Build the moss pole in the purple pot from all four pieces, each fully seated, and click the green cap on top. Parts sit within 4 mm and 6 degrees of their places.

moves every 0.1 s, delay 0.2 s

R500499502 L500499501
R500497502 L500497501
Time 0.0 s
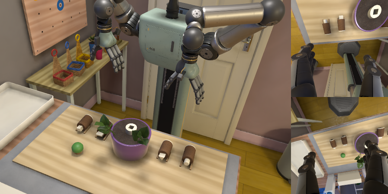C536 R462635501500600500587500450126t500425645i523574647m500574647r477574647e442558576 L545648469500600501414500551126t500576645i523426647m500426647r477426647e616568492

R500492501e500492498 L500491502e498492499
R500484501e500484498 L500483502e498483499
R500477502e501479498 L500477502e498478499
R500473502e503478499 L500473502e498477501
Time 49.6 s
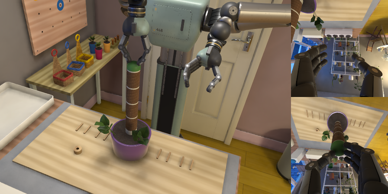C536 R494606458501598479599497490022t500480645i523519647m500520647r477519647e467542545 L552623447463560429588500453065t500542645i523459647m500459647r477460646e651571503

R499514501
R499516500t500499501m500498500
R499516500m500497501
R499516500
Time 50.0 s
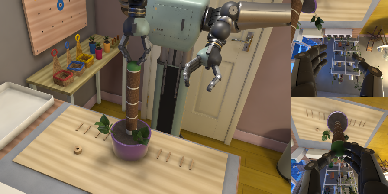C536 R494607459500598478599497490024t500480644i523519647m500521646r477519647e467542544 L552623447463560429588500453065t500542645i523459647m500459647r477460646e651571503

Rt500501500i500498499m500499500r500498499
Rt500504499i500497499m500498500r500496499
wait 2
R499514501
R499511501m500497500
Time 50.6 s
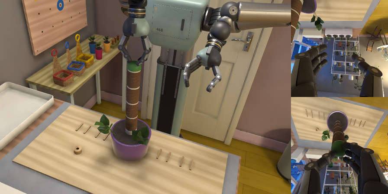C536 R494607459501598478599497490024t500481643i523517646m500522646r477515646e466542544 L552623447463560429588500453065t500542645i523459647m500459647r477460646e651571503

R500503501t500496501i500505501m500502501r500507501
R500495500501500500500t500484502i500514501m500512501r500518501
R500488501t500476502i500524501m500516501r500520501
R499482505t500476501m500518500r500520500e511490507
R498484512t500484500i500515499m500512500r500514499e504487512
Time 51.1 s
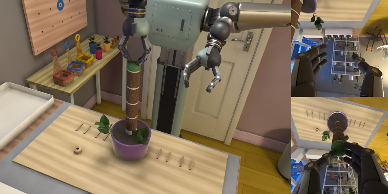C536 R494606458501598480599497490035t500475644i523524647m500527646r477524647e469542545 L552623446463560429589500453065t500542645i523459647m500459647r477460646e651571503

R497491520t500492500e493490514
R493496528t500497500r500505500
R491499534i500501500
R491500536
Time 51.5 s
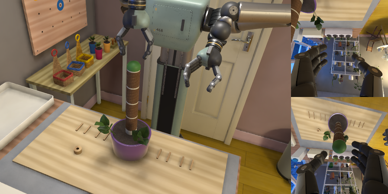C536 R494601464501598479599497490067t500456645i523542646m500542647r477541646e465536552 L552623447463560429588500453065t500542645i523459647m500459647r477460646e651571503

R493500533
R496499522
R499499511
R500500504
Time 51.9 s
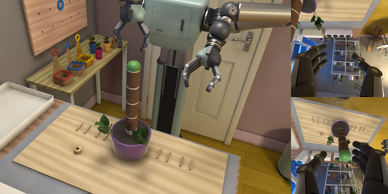C536 R490601477501598479599497490068t500456645i523542646m500542647r477542647e455534560 L552623447463560429588500453065t500542645i523459647m500459647r477460646e651571503

hold
hold
hold
hold
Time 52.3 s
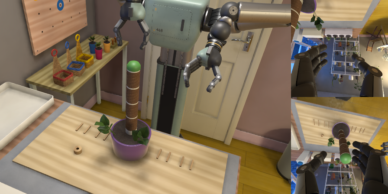C536 R490601478500598479599497490068t500456645i523542646m500542647r477542647e454534561 L552623447463560429588500453065t500542645i523459647m500459647r477460646e651571503

hold
hold
hold
R499500502
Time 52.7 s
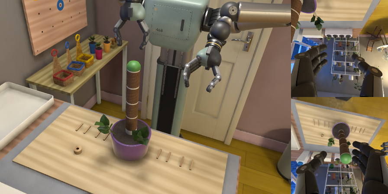C536 R490601479500598479599497490068t500456645i523542646m500542647r477542647e454534561 L552623447463560429588500453065t500542645i523459647m500459647r477460646e651571503

hold
hold
hold
hold
hold
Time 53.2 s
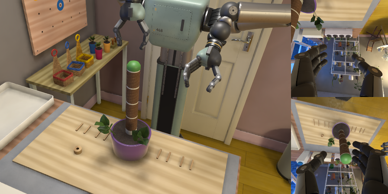C536 R490601479501598479599497490068t500456645i523542646m500542647r477542647e454534561 L552623447463560429588500453065t500542645i523459647m500459647r477460646e651571503

hold
hold
hold
hold
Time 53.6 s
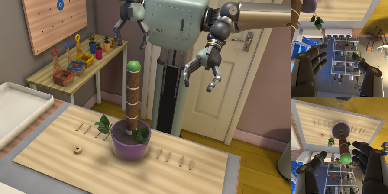C536 R490601479501598479599497490068t500456645i523542646m500542647r477542647e454534561 L552623447463560429588500453065t500542645i523459647m500459647r477460646e651571503

done
